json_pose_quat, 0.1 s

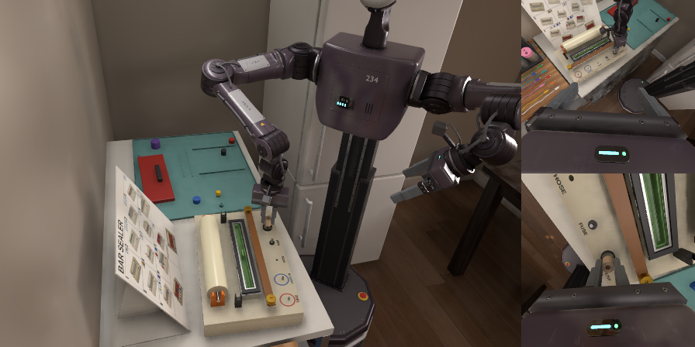R 413 -139 973, 0 0 -100, 35 -94 0, 20. L 469 219 1288, -2 -67 -74, -100 3 0, 110. Base. Camera 1319 244 1830, -75 -35 -57, -46 89 6
{"right": {"position": [0.413, -0.139, 0.973], "rotation": [0.002, 0.984, 0.179, 0.000], "gripper": 0.020}, "left": {"position": [0.469, 0.219, 1.288], "rotation": [0.259, 0.649, -0.669, 0.252], "gripper": 0.110}, "base": [0.000, 0.000, 0.000]}

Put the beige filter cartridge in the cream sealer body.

{"right": {"position": [0.413, -0.139, 0.963], "rotation": [0.002, 0.984, 0.179, 0.001], "gripper": 0.018}, "left": {"rotation": [0.260, 0.649, -0.669, 0.251]}}
